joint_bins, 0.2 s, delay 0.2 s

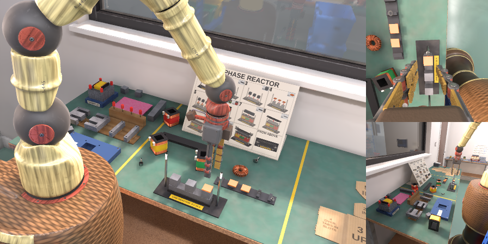R joints 46 4 37 106 0 33 41, 350 -332 158, 0 -1 -100, -100 -5 0, 42. Torso joints 264. Base. Camera -445 -601 878, 75 35 -56, 46 -89 6

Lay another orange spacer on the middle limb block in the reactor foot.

122 149 124 106 130 132 131 82 128 128 128 128
